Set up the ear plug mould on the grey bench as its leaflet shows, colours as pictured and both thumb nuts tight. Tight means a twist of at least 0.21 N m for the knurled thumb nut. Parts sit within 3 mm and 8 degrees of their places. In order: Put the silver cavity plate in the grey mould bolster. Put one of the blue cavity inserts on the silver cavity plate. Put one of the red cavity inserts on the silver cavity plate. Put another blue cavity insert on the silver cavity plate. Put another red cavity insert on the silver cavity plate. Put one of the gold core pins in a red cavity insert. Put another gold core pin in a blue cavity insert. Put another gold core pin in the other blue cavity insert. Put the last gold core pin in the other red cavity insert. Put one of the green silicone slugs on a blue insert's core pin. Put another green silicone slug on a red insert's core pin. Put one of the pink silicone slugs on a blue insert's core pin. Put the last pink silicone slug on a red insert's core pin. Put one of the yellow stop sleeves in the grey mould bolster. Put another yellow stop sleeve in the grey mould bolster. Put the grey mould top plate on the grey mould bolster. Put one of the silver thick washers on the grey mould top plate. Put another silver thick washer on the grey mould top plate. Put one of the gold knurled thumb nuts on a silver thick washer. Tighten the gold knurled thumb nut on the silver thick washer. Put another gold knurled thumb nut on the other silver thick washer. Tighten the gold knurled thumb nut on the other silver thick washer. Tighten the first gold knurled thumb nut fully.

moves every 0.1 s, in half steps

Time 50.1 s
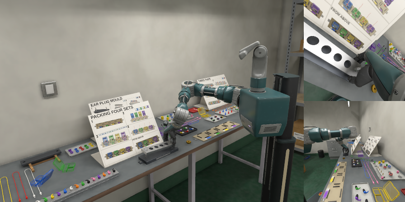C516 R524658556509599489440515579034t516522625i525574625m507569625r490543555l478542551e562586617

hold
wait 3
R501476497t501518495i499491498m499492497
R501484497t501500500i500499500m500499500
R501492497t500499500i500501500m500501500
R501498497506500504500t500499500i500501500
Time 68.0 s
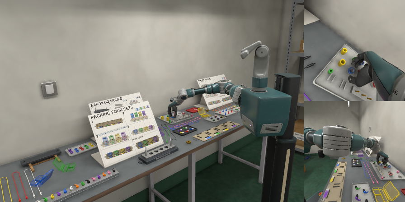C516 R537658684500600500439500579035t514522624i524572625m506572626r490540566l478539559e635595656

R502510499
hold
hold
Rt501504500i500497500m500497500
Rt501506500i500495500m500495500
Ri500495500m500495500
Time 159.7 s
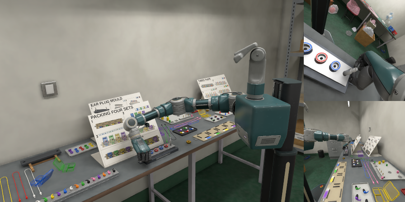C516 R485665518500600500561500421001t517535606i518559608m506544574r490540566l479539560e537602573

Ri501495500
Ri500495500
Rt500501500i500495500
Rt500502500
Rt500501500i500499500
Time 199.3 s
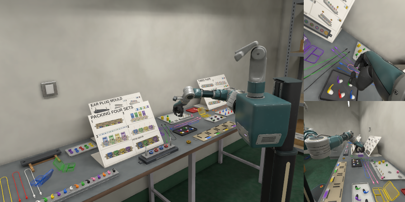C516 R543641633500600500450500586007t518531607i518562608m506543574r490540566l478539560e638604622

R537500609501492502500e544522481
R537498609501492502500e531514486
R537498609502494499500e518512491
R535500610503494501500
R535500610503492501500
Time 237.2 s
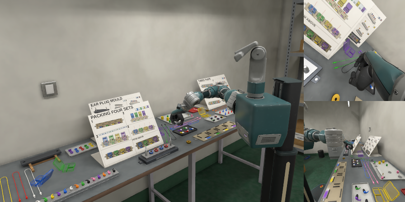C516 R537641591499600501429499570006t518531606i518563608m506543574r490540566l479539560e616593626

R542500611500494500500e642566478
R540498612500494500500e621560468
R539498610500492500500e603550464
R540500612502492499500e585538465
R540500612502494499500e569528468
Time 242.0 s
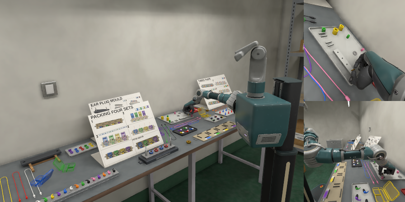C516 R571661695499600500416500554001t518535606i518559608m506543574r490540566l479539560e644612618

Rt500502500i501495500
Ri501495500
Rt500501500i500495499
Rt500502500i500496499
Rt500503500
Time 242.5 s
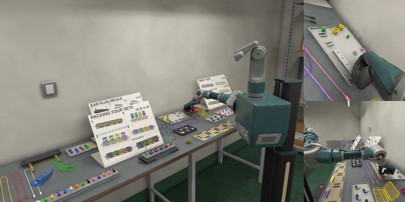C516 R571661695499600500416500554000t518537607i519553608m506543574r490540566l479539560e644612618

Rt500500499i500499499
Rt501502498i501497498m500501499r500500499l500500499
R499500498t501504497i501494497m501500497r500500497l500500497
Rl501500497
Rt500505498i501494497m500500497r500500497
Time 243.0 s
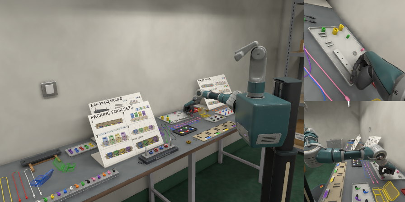C516 R571661695499600500416499554000t518537605i519552608m507543571r490540563l479539557e643612618

Rt500506498m500500497r500500497l501501498
Rm500500497l500500498
Rm500500497r500500497l500500498
Rm500500497r500500497l500500498
hold
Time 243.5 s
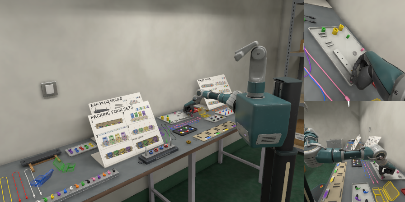C516 R571661695499600500416499554000t517538606i519552608m507543566r490540559l479540554e643612618

Rm500500497r500501498l500501498
R500494496
R501486497
R501476497i501494496m500501499r499501499l500501499
R501468497
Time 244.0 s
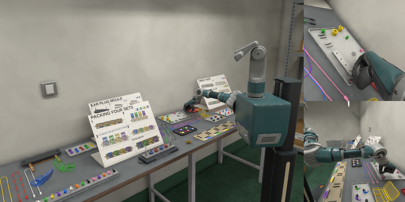C516 R571658695499600500416499554000t517538606i519552608m507544563r490541557l478541552e644612619

R500460496
R499452498m500501499r500501499l500501499
R499458498t501504498i501495498
R498476496t501502499i501497499m500500501r500501500l501500500
Rm500499503r500500501l501499502
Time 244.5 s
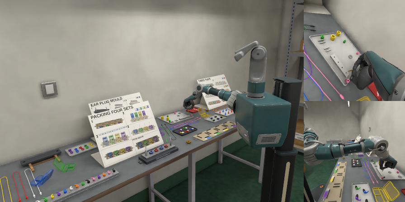C516 R571650695499600500416499554000t518538606i520551608m507545563r490542556l478542551e644609619

Rr500500502
Rm500500502r500500502l500499502
hold
hold
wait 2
R501472497
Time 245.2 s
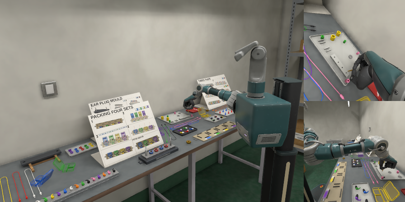C516 R571650695499600500416500554000t518538606i520551608m507544566r490542559l478541554e644609619

R499442494
R490420472502498499500
R480420445504496498500e507492501
R467444416505494497500e520504492
R460474397505492497500t500503498i500497498m500500501e525510487
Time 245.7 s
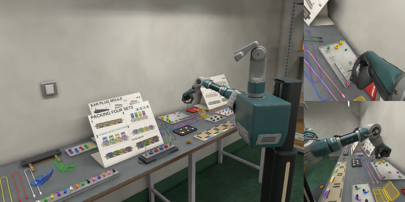C516 R566634683500600503414499552000t518538606i520551608m507544566r490542559l478541554e647607619

R456496385505492497500t500504498i500496498m499500500e527510486
R455500384504492500500t500505497i500496497m500500499r500500499l500501499e521506489
R455500384504492500500i501495497m500500498r500501498l500501498e514504493
R453498384504492498500t501506497m500500498e505500497
R453500385504492498500m500501498r500501498e498498501
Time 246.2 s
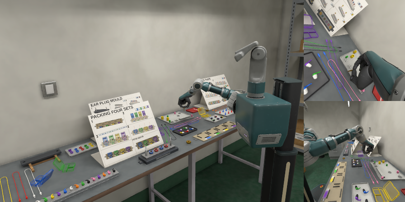C516 R555634654501600508411498546000t518538606i519551608m506544564r490543557l478542552e653608616

R453500385504490500500t501507497i501494497e491494505
R455500384506490499500i501494496l500500499e487490509
R455500384506492499500e476488515
R455498384504492500500e465486518
R454498386504492500500e457482522
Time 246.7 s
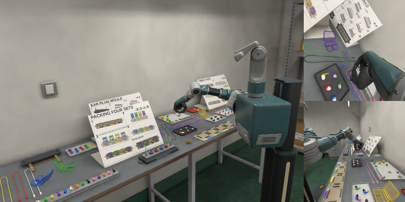C516 R544634625501599513408496539000t518538607i519551608m507545563r490543556l478542551e648606618

R456498385506492499500e443476525
R456500385506492499500e431470527
R455500384504492500500e417464527
R453500385504492500500e406460527
R455498384504492500500
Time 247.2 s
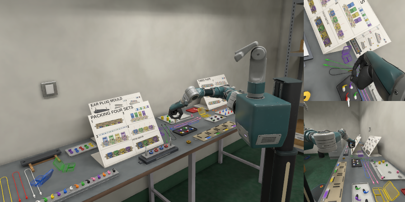C516 R533634596500598518405494532000t518538607i519551608m507545563r490543556l478542551e628598625

R456498385506492499500
R456500385506490499500
R456498385506490499500
R458498384504492500500e358446470
R459502386504492500500
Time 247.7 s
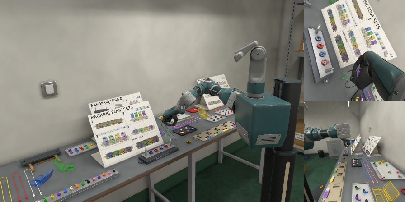C516 R522634567499597523403493524000t518538607i519551608m507545563r490543556l478542551e593584623

R462518396505492502500
R468538413505494502500
R481552447t501505497i501496497
R492552477500498500500t501503498i501497498m500499501r500500501l501500501
R502532495m500499502r500499502l501500502
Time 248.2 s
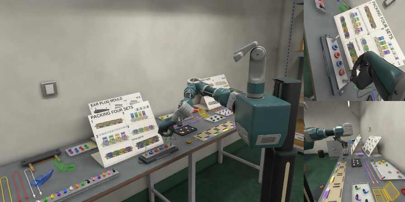C516 R516645553498597525402493521000t518538606i520551608m507545564r490543557l478542551e570581612

R504510498l501499502
Rm500500502r500499502
Rl500499501
R502500499
hold
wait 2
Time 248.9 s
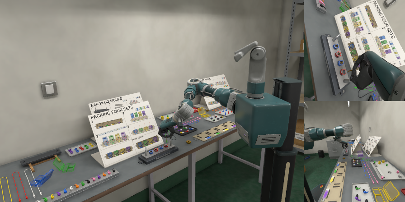C516 R516645553498597525402493520000t518538606i520551608m507545566r490542559l478540553e570582612

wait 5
R501514497e495498496
R500530496
R500536496
R502530499
R502520499
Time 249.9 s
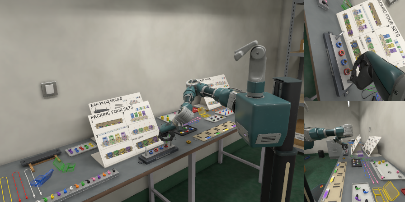C516 R516652552498597525402493520000t518538606i520551608m507545566r490542559l478540553e568583611

R502512499
R500506500
R501504502
R501502502
R501502502
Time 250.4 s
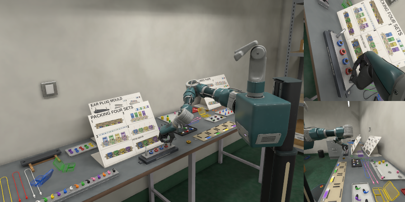C516 R516654553498597525402493520000t518538606i520551608m507545566r490542559l478540553e568584611

hold
hold
hold
hold
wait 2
R501500497
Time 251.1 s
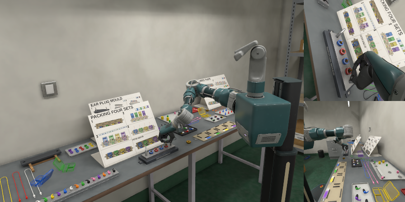C516 R515654553498597525402493520000t518538606i520551608m507545566r490542559l478540553e568585612

R501502497
R503504496
R504504498
hold
hold
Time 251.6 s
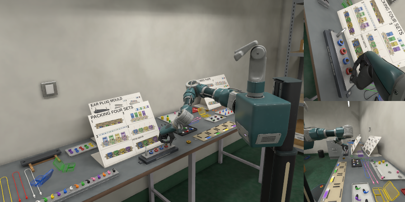C516 R516655553498597525402493520000t518538606i520551608m507545566r490542559l478540553e568585611

hold
R503502496
R503504496
R504506498
R502504499
R502502499
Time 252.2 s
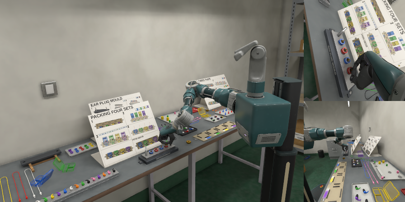C516 R516656553498597525402493520000t518538606i520551608m507545566r490542559l478540553e568586611

hold
hold
Rt500501499i500498499
Rt500500499i500499500
Rt500499500i500501500
Rt500498500i500502500
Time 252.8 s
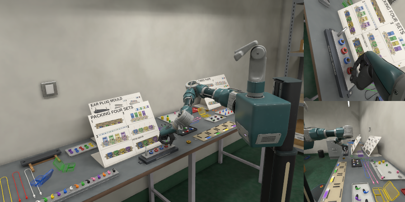C516 R516656553498597525402493520000t518537606i520552608m507545566r490542559l478540553e568586611

Rt500497500i500505500m500500501r500500501l500500501
Rt500492502i499511500m500499504r500499503l500500502
Rt500494502m500499505r500498503
Rt500497500i499506500m500500505r500498503l500500502
Ri499502500m500500504r500499503
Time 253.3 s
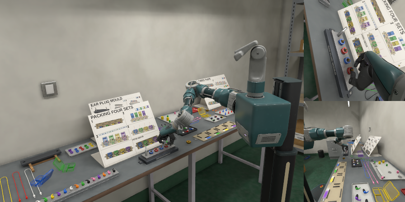C516 R516656553498597525402493520007t518531607i519562608m507544572r490540563l478540556e568586611

Rl500500502
Rm500500502r500500502
Rr500501502l501499503
R501490497
R504476498498500501500
R502462499489500501500
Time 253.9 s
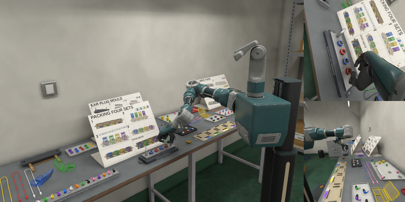C516 R516653553498597524402493520007t518531606i518563608m507544574r490540566l479539559e568585612

R504454503477500499500
R502460504474500498500
R503478501
R501494497496498500500
R500500496
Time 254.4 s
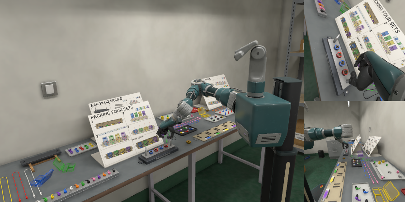C516 R516647553499599511402496521007t518531606i518563608m507544574r490540566l479539559e577584617

hold
hold
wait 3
R507476492500502500500t499496500i499504499e505502502
R517456485
R541458474500506500500
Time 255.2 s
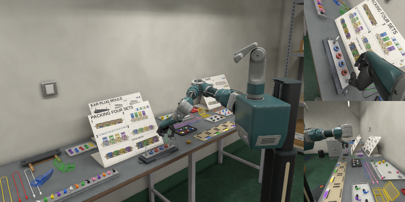C516 R517643552499599511402497521011t517528606i517566607m507544574r490540566l479539559e577584617

R560476480500510500500i500501500
R556496525500512500500
R537500580500510500500
R524502616499510498500
R520500620500508500500
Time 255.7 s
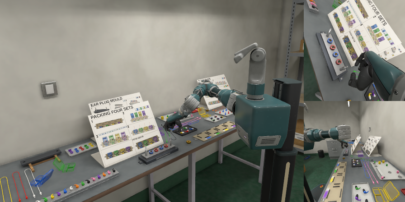C516 R527641563500599510405497530013t517527606i517567607m507544574r490540566l479539559e593587623

R518500617500508500500
R516500618502508499500
R516498618502510499500
R516500618500510500500
R518500617501508502500e590526487
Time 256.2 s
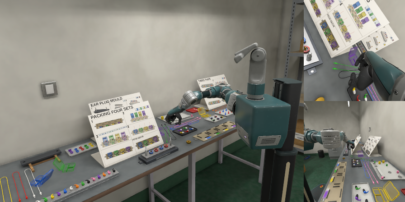C516 R531641594501599510407497537013t517527606i517567607m507544574r490540566l479539559e623595626

R519500619501508502500e578526484
R516498618501508502500e564524485
R516500618500510500500e547518487
R516500618500510500500e535512489
R516500618500508500500e525506492
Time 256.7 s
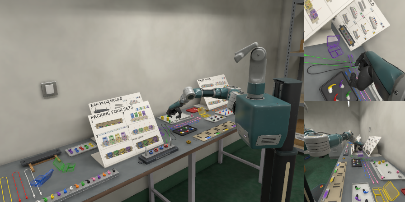C516 R535641625502599510410497544013t517527606i517567607m507544574r490540566l479539559e638600623

R516498618501508502500e517506493
R514498617501510502500e510504497
R507498618498510501500e490500503
R495500615496508500500e469496509
R474510610490508503500
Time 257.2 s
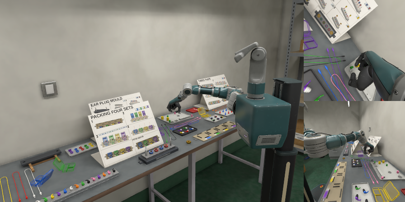C516 R537641655502600508414498551013t517527606i517567607m507544574r490540566l479539559e638601623

R460524596487508505500
R464556564488506504500
R479582529
R494584505
R501564497
